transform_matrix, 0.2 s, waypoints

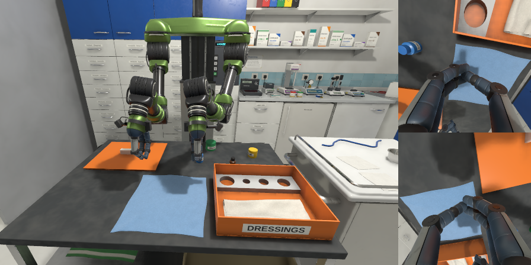R 660 -170 992, -2 0 -100, -99 15 2, 0, tips 0 -4 143, 12 5 146, -12 5 146. L 666 26 993, -1 0 -100, 100 8 -1, 0, tips 0 2 141, 12 0 144, -12 0 144. Base. Camera 1205 47 1318, -92 -2 -39, -3 100 1
right matrix: -0.147 -0.989 -0.019 0.660 -0.989 0.147 0.000 -0.170 0.002 0.018 -1.000 0.992; gripper: 0.000; thumb: 0.000 -0.004 0.143; index: 0.012 0.005 0.146; middle: -0.012 0.005 0.146
left matrix: -0.076 0.997 -0.009 0.666 0.997 0.076 -0.002 0.026 -0.002 -0.009 -1.000 0.993; gripper: 0.000; thumb: 0.000 0.002 0.141; index: 0.012 0.000 0.144; middle: -0.012 0.000 0.144
base: 0.000 0.000 0.000

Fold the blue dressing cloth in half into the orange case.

right matrix: -0.147 -0.989 -0.018 0.650 -0.989 0.147 0.001 -0.165 0.001 0.018 -1.000 0.982; gripper: 0.009; thumb: 0.000 -0.015 0.145; index: 0.012 0.015 0.147; middle: -0.012 0.015 0.147
left matrix: -0.076 0.997 -0.009 0.656 0.997 0.076 -0.002 0.030 -0.001 -0.009 -1.000 0.983; thumb: 0.000 0.011 0.143; index: 0.012 -0.010 0.145; middle: -0.012 -0.010 0.145
base: 0.000 0.001 0.000
